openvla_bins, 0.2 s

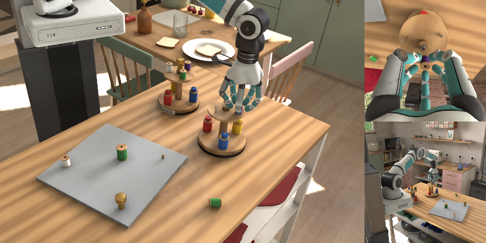R 173 -52 1085, -5 80 59, 100 0 7, 34, tips 0 -26 146, 24 -8 146, 15 20 146, -15 20 146, -24 -8 146. Base. Camera 754, 5 -81 -59

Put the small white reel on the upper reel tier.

121 117 118 128 128 128 59 128 128 128 128 128 128 127 128 128 128 128 128 128 128 128 128 128 128
